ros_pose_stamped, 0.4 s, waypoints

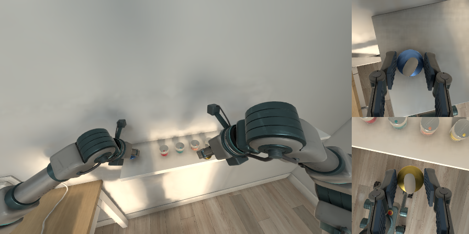R 469 -167 1137, 49 13 -86, 24 -97 -1, 36. L 595 100 1037, 51 -14 -85, -25 -97 1, 36. Base. Head -12 36. Camera 257 -19 1449, 79 -17 -59, -21 -98 0
right_pose: {position: {x: 0.4687, y: -0.1673, z: 1.1368}, orientation: {x: -0.958, y: -0.117, z: -0.259, w: 0.035}}
right_gripper: {position: 0.0364}
left_pose: {position: {x: 0.5945, y: 0.1001, z: 1.0365}, orientation: {x: 0.955, y: -0.117, z: 0.271, w: 0.039}}
left_gripper: {position: 0.0364}
base: {forward: 0.0000, left: 0.0000, turn_left: 0.000}
head: {pan: -0.209, tilt: 0.628}

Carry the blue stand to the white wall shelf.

right_pose: {position: {x: 0.4685, y: -0.1673, z: 1.1370}, orientation: {x: -0.958, y: -0.117, z: -0.259, w: 0.035}}
right_gripper: {position: 0.0001}
left_pose: {position: {x: 0.5944, y: 0.1004, z: 1.0275}, orientation: {x: 0.955, y: -0.117, z: 0.271, w: 0.039}}
left_gripper: {position: 0.0003}
base: {forward: -0.0001, left: -0.0001, turn_left: 0.000}
